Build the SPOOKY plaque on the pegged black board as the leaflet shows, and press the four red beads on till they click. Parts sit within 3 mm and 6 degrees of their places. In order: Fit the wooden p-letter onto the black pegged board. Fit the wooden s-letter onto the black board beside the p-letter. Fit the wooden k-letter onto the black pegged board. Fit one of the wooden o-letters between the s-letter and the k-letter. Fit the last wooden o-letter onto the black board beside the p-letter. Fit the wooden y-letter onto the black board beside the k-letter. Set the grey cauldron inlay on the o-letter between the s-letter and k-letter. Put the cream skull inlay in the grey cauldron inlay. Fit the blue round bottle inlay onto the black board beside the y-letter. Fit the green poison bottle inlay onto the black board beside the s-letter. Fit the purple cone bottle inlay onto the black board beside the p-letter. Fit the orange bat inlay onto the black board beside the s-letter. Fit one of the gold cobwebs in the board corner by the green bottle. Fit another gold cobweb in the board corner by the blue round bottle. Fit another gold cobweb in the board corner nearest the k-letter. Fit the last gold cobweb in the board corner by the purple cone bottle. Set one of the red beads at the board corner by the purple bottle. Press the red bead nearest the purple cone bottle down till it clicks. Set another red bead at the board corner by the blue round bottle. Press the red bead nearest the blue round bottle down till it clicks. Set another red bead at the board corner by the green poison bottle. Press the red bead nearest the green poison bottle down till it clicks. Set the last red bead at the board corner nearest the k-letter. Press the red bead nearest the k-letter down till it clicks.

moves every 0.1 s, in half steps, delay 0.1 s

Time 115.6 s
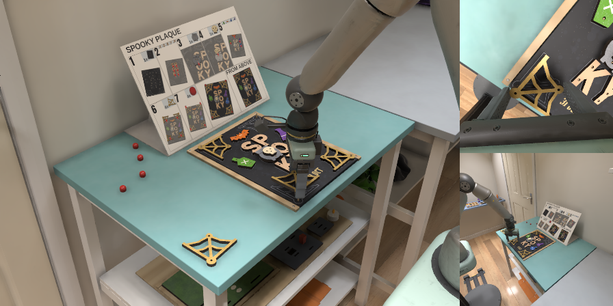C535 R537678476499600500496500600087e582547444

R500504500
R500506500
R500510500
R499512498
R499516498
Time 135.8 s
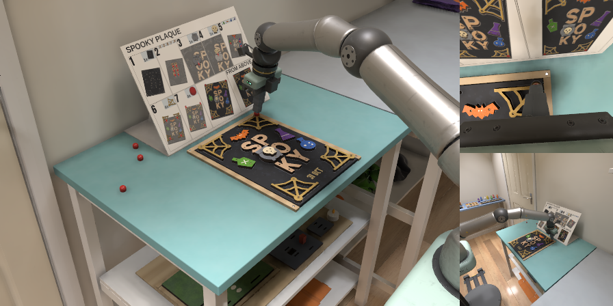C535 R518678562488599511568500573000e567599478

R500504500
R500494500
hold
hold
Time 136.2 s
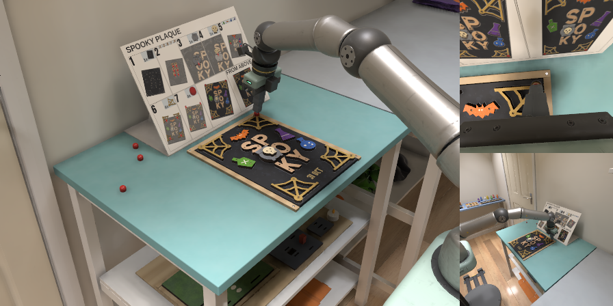C535 R518678562489599510568500573000e567599478

R498498501
hold
hold
R488490488500500500527
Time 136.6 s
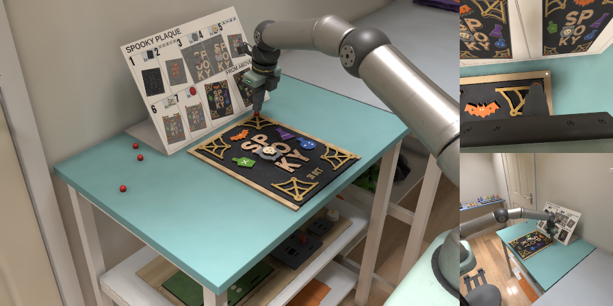C535 R518677562489599510568500573000e567599478

R471478471
R446478449
R429488432
R417494420
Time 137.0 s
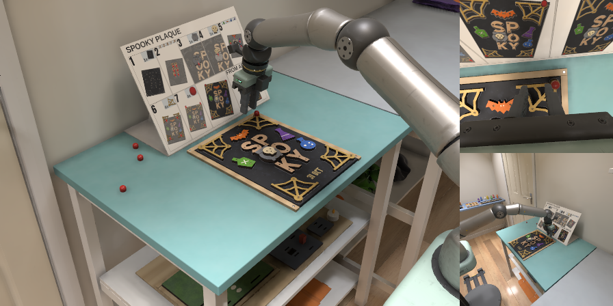C535 R509674553489599510568500573027e564593475

R413498415501500502500
R413500415
R413500415
R413502415
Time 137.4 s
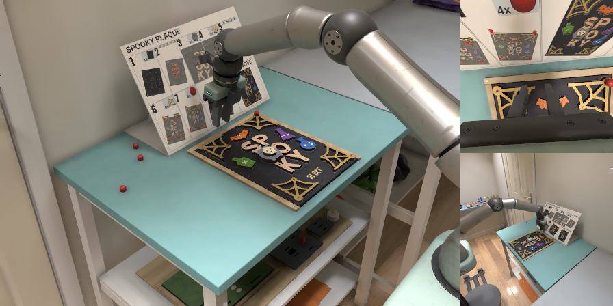C535 R490673535488599511568500573027e555586465

R414500417500498500500
R414500417
R413500415501500502500
R413500415
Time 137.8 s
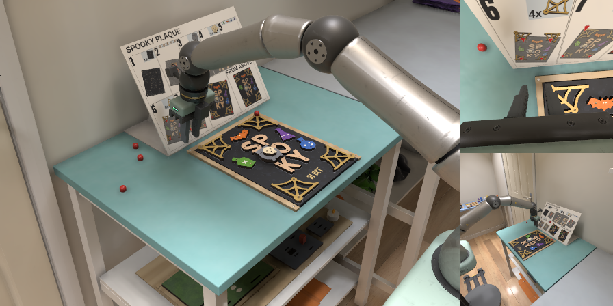C535 R471673516488599511568500573027e544585455

R411500416
R411500416
R414502417
R417504420501498502500
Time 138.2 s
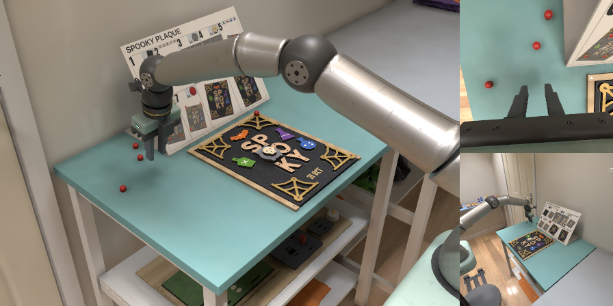C535 R451673497487599511568500573027e534590445

R422510426
R441516442
R463520463
R483512485
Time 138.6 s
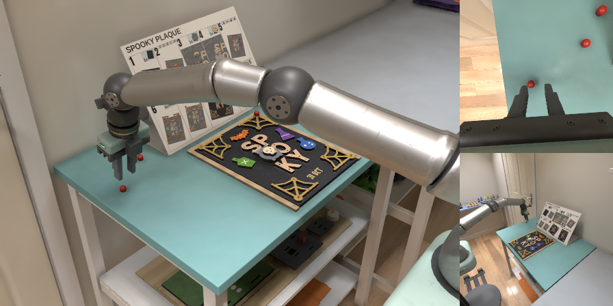C535 R436676482487598512567500574027e525601437

hold
hold
R500514500
R500528500502500499500
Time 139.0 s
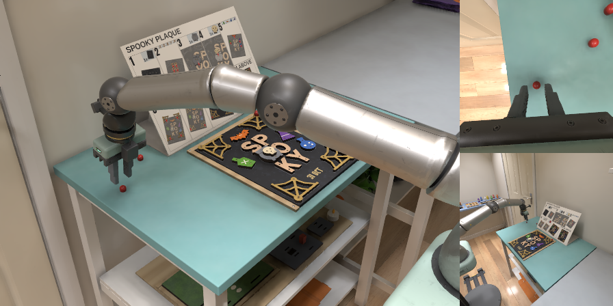C535 R435677481487598512567501574027e524603436

R500534500
R500530500
R501522502
R500514500
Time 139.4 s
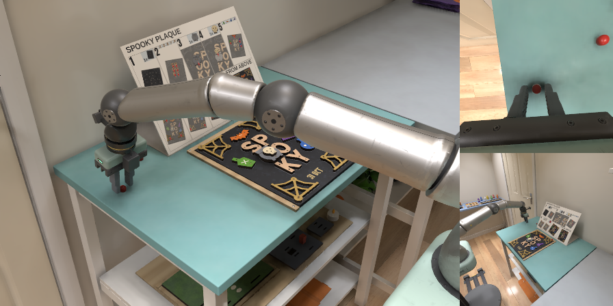C535 R435684481487598512567500574027e523606436

R500506500
hold
hold
R500500500500500500473
hold
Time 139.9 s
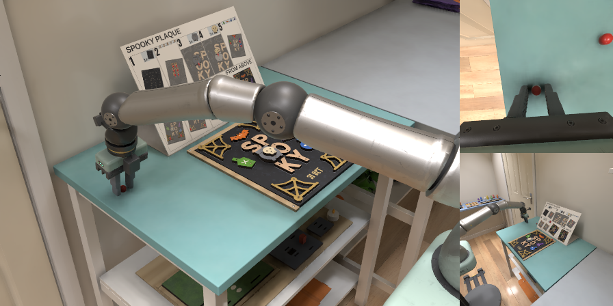C535 R435685481487598512567500574027e523607436

hold
hold
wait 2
R500486500
R503468501
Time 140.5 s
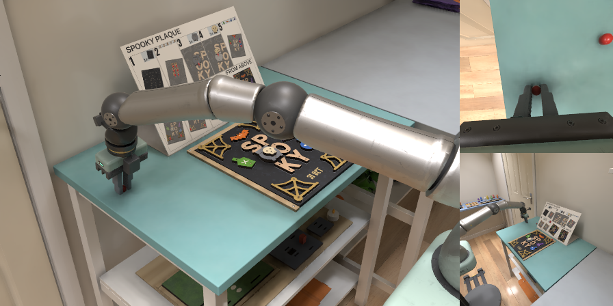C535 R435685481487598512567500574015e523607436

R519456503
R538454508
R569460515
R598474518
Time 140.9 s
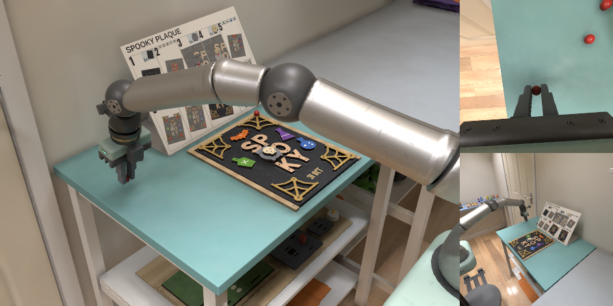C535 R439677482487598513567500574015e526596436

R614486520
R619496520
R621502521
R621502521
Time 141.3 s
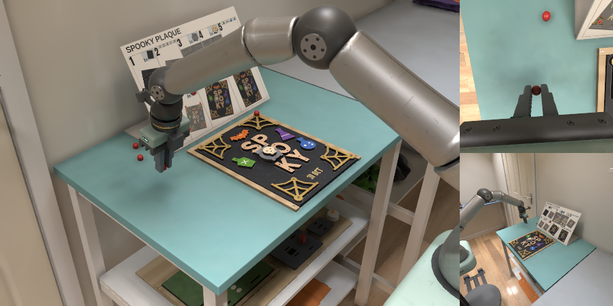C535 R463673486486598513567500574015e540573438

R619500522
R619500522
R620500524
R620500524
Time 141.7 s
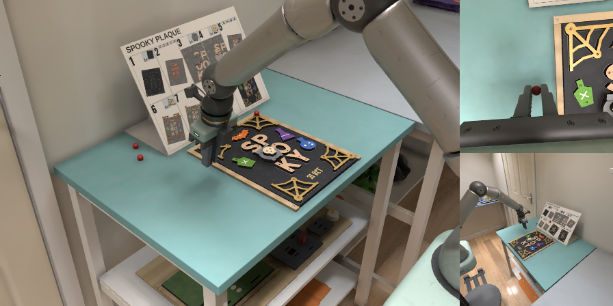C535 R490673491486598513567500574015e554560440

R619500522
R618500523
R620500524
R620500524
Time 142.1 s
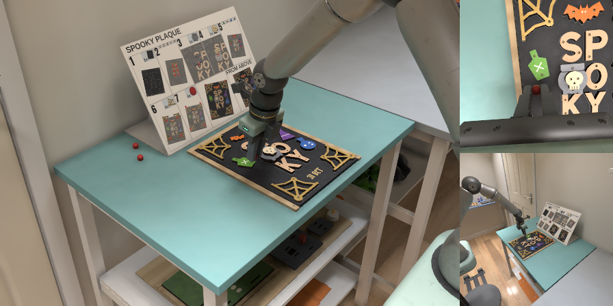C535 R517673497487598513567500574015e569552443

R619500522
R619500522
R618500523
R618502523
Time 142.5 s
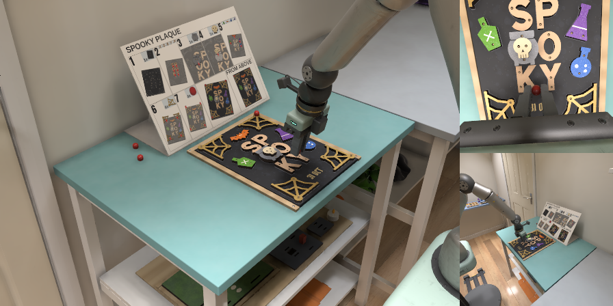C535 R544673502487598513567500574015e584547445

R615506522
R605512519
R580520515
R550524510
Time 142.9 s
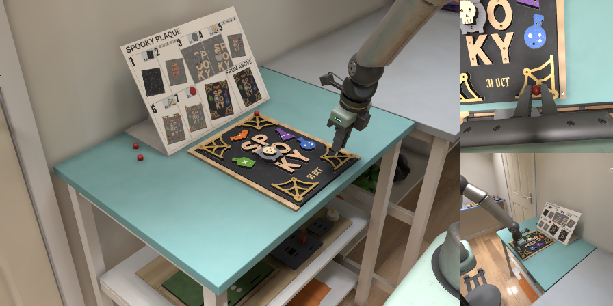C535 R569675507487598512567500574015e598546448

R523518503
R507506501
hold
hold
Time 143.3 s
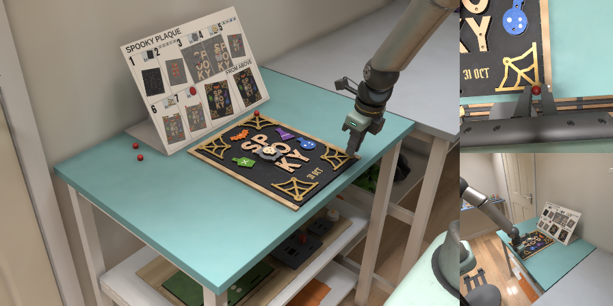C535 R576678508487598512567500574015e602547450

R501500502
R500502504
hold
R500504500
R500508500
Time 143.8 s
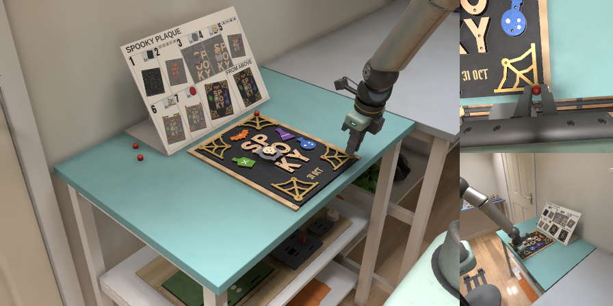C535 R576678509487598512567500574015e602548451

R500512500
R500510500
R500506500
R500504500
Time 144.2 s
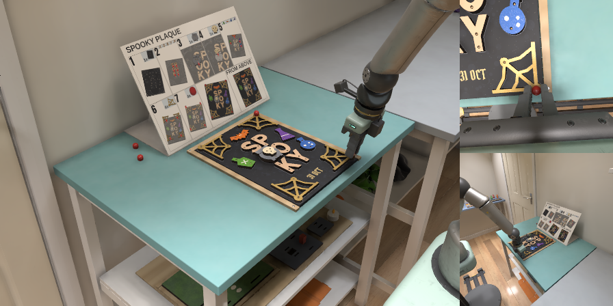C535 R576680509487598512567500574015e602549452

hold
hold
R500502500500500500511
hold
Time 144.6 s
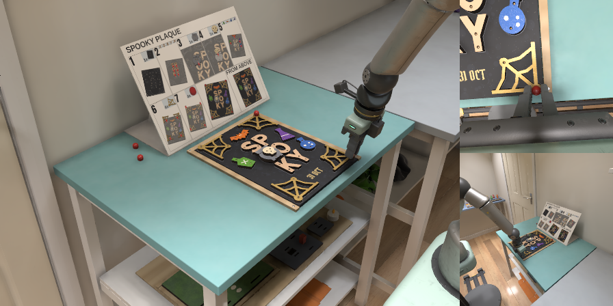C535 R576681509487598512567500574016e602549452

hold
hold
R500492500
R500480500
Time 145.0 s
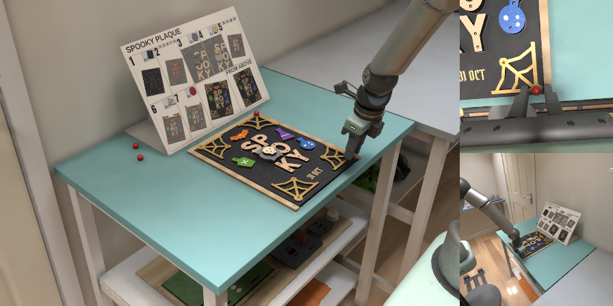C535 R576681509487598512567500574026e602549453

R500480500492500492500
R500488500478500479500e464510508
R498496501477500477474e463516515
hold
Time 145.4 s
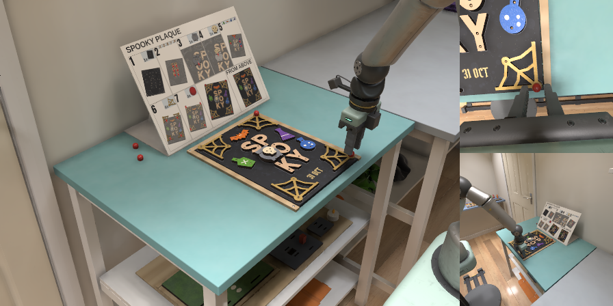C535 R575677509497600503567500574026e598549452

R502498499497500497500
R500500500
R498506501
R500514500
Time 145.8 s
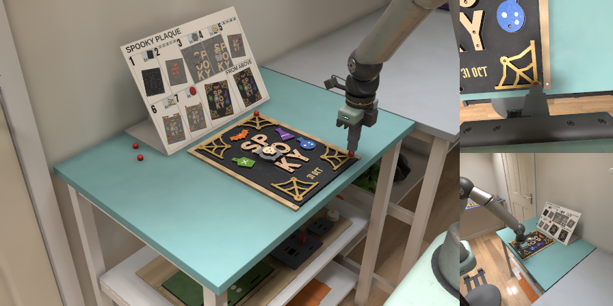C535 R576677509500600499567501574000e596550453

R500516500
R500520500
R500522500
hold
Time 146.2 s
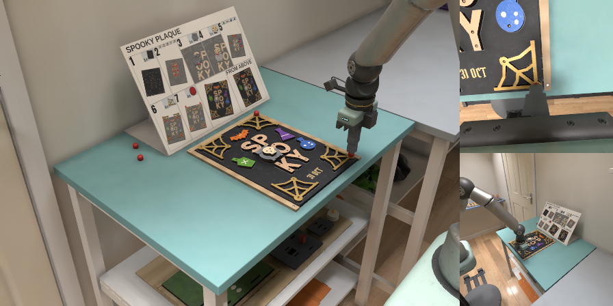C535 R576678509500600500567500574000e595551454

R500514500
R500500500
R500494500
R500494500
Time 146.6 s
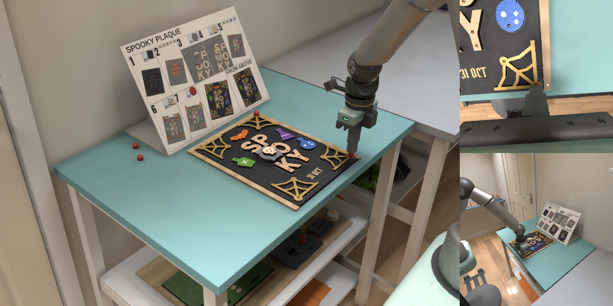C535 R576678509500600499567501574000e595551453

hold
hold
R484488504499490498527
R463476509498476496500
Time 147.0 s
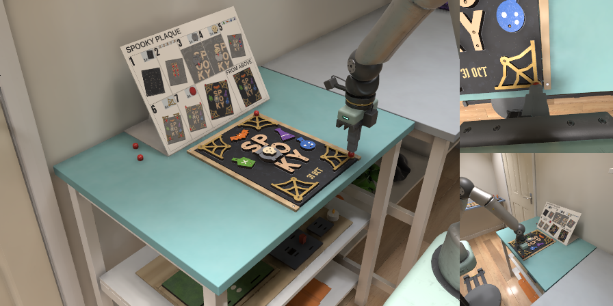C535 R575677509500600499567501575000e595550453

R431478518497456493500
R406488524494438490500
R390496526495430487500
R388498527496426486500
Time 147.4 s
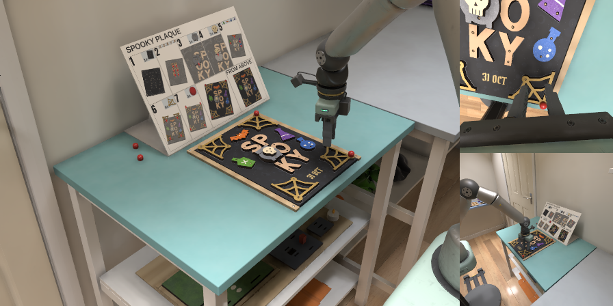C535 R558673513507600497534500594027e589553455

R386500528498426486500
R386502528501426487500
R390500526504428488500
R398498525505434487500
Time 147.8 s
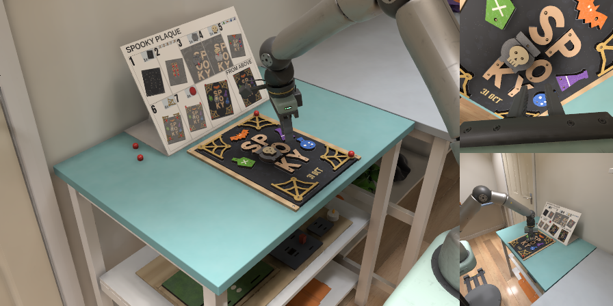C535 R533673519518598504477501597027e575564461

R423498519505450491500
R453498511503470497500
R479498507502486499500
R494502502502496499500
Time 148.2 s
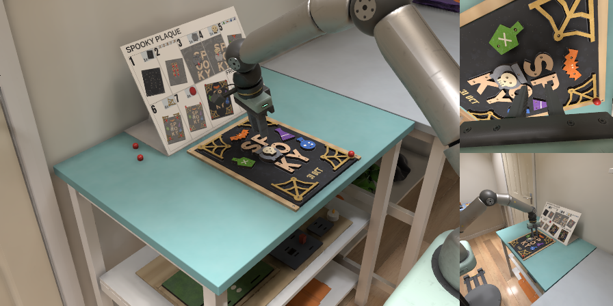C535 R518672522521597512447501585027e565571462

hold
hold
R500500500 B500501500
B500509500
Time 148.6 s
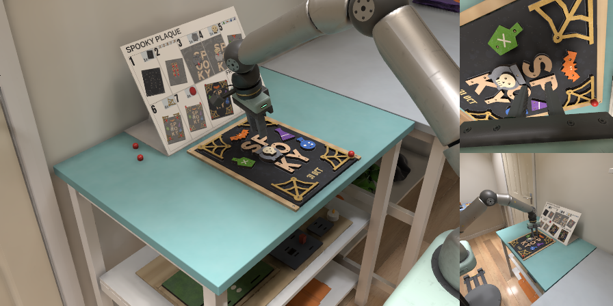C535 R518672523521597513446500584027e565572462

B500524499
B500539499
B501549499
B501550499
